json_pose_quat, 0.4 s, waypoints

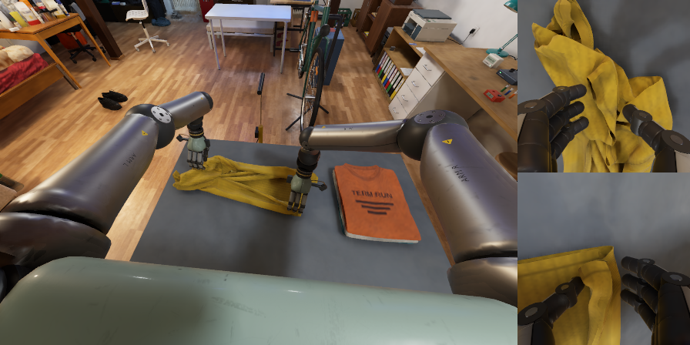R 459 -119 42, -42 7 -90, -89 15 43, 45, tips 0 -33 145, 23 30 147, 0 30 147, -23 28 147. L 620 322 76, -26 5 -97, 95 -17 -26, 47, tips 0 33 145, 23 -29 147, 0 -32 147, -23 -26 147. Base. Head 5 55. Camera 129 7 735, 57 5 -82, 9 -100 0
{"right": {"position": [0.459, -0.119, 0.042], "rotation": [0.141, 0.628, -0.747, -0.168], "gripper": 0.045, "thumb": [0.000, -0.033, 0.145], "index": [0.023, 0.030, 0.147], "middle": [0.000, 0.030, 0.147], "ring": [-0.023, 0.028, 0.147]}, "left": {"position": [0.620, 0.322, 0.076], "rotation": [0.101, -0.762, -0.634, 0.084], "gripper": 0.047, "thumb": [0.000, 0.033, 0.145], "index": [0.023, -0.029, 0.147], "middle": [0.000, -0.032, 0.147], "ring": [-0.023, -0.026, 0.147]}, "base": [0.000, 0.000, 0.000], "head": [0.088, 0.958]}

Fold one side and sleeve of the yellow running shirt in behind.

{"right": {"position": [0.466, -0.120, 0.047], "gripper": 0.050, "thumb": [0.000, -0.035, 0.145], "index": [0.023, 0.033, 0.147], "middle": [0.000, 0.033, 0.147], "ring": [-0.023, 0.032, 0.147]}, "left": {"position": [0.624, 0.320, 0.080], "gripper": 0.051, "thumb": [0.000, 0.035, 0.145], "index": [0.023, -0.033, 0.147], "middle": [0.000, -0.034, 0.146], "ring": [-0.023, -0.033, 0.147]}}
